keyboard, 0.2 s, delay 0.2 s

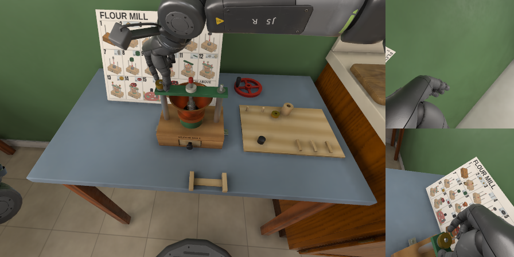R -83 290 382, 0 100 0, -58 0 81, 22, tips 15 22 125, 15 73 126, 7 44 74, -10 40 66, -21 39 59. L -422 169 203, 0 -100 0, 20 0 -98, 96, tips 15 11 123, 21 -104 125, 4 -105 125, -12 -105 122, -28 -103 103. Base. Head 4 45. Camera 1291, 0 79 62, 100 1 0

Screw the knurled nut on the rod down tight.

R> a2 s2 x6 thumb 0 4 0 index 0 -6 0
